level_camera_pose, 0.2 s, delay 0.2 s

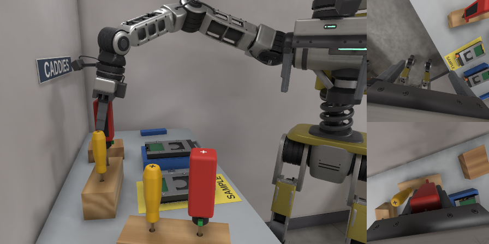R -209 182 603, -21 98 -3, -13 0 99, 42. L 256 60 446, 0 100 0, -85 0 53, 110. Base. Camera 376, 1 28 96, 100 -2 0
R448545401479598497487500599042 L564515361500600500415500553110 B500500500

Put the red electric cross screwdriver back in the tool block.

R448552401479598497488500599001
